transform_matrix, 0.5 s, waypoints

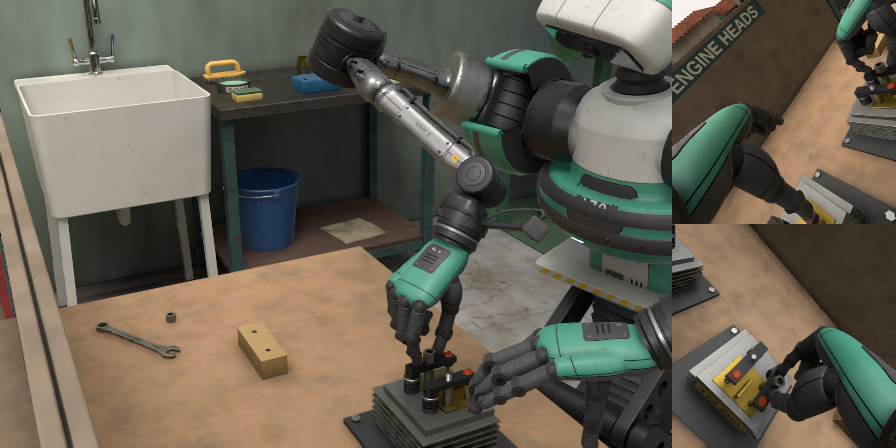R 433 -27 912, 0 0 -100, 100 2 0, 12, tips 15 28 124, 15 66 126, 6 44 74, -10 40 66, -22 39 59. L 503 189 966, 24 -25 -94, -57 75 -35, 96, tips 15 12 123, 21 -106 124, 4 -106 125, -13 -107 122, -28 -104 102. Base. Camera 1060 577 1441, -58 -72 -38, -78 63 -2
right matrix: -0.020 1.000 0.003 0.433 1.000 0.020 -0.001 -0.027 -0.001 0.003 -1.000 0.912; gripper: 0.012; thumb: 0.015 0.028 0.124; index: 0.015 0.066 0.126; middle: 0.006 0.044 0.074; ring: -0.010 0.040 0.066; little: -0.022 0.039 0.059
left matrix: -0.788 -0.567 0.240 0.503 -0.615 0.746 -0.255 0.189 -0.034 -0.348 -0.937 0.966; gripper: 0.096; thumb: 0.015 0.012 0.123; index: 0.021 -0.106 0.124; middle: 0.004 -0.106 0.125; ring: -0.013 -0.107 0.122; little: -0.028 -0.104 0.102
base: 0.000 0.000 0.000

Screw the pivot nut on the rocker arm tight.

right matrix: -0.073 0.997 0.003 0.433 0.997 0.073 -0.002 -0.026 -0.002 0.002 -1.000 0.911; gripper: 0.002; thumb: 0.015 0.034 0.124; index: 0.015 0.057 0.126; little: -0.021 0.039 0.059
left matrix: -0.788 -0.567 0.239 0.503 -0.615 0.746 -0.255 0.189 -0.034 -0.348 -0.937 0.965
